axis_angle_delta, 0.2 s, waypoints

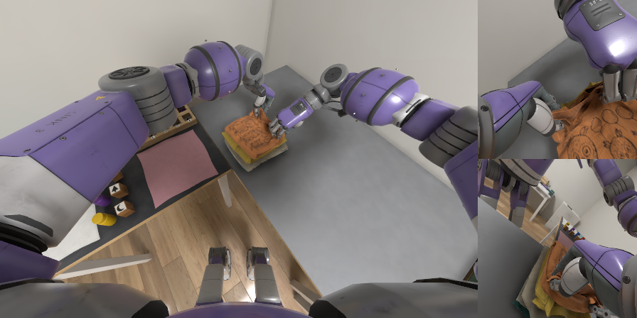R 473 -150 101, 5 20 -98, -47 87 15, 6, tips 16 35 123, 19 55 126, 4 57 125, -14 60 123. L 579 -80 102, -12 17 -98, -55 81 21, 6, tips 14 -36 124, 22 -57 126, 3 -58 126, -14 -58 124. Base. Head 0 62. Camera 125 0 571, 47 0 -88, 0 -100 0

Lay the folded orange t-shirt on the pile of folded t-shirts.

right position: 0.2 -0.2 0.2; rotation: -0.91 -0.42 -0.02 1.0; gripper: 5.0; thumb: 0.0 -2.2 0.1; index: 0.1 2.2 -0.1; middle: 0.0 2.2 0.0; ring: 0.1 1.7 -0.1
left position: 0.1 -0.2 0.1; rotation: -0.64 -0.77 0.01 1.4; gripper: 5.0; thumb: 0.1 2.4 0.0; index: -0.1 -2.3 -0.1; middle: 0.1 -1.9 -0.1; ring: 0.0 -2.0 -0.1
base: 0.0 0.0 0.0
